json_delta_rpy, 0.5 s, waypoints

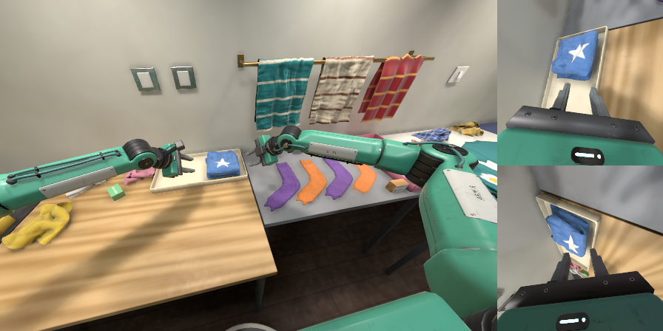R 698 -144 921, 48 55 -69, -76 -13 -63, 39. L 705 104 924, 53 -51 -68, -80 -4 -59, 39. Base. Head -12 38. Camera 140 -18 1343, 76 -16 -62, -21 -98 0

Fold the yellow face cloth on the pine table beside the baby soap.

{"right": {"position": {"x": -117.3, "y": -52.2, "z": 25.4}, "rotation": {"roll": -22.5, "pitch": 12.2, "yaw": 19.5}}, "left": {"position": {"x": -122.1, "y": 95.2, "z": 24.1}, "rotation": {"roll": 14.4, "pitch": 20.7, "yaw": 23.9}}, "base": {"forward": -0.1, "left": 0.0, "turn_left": 0.0}}
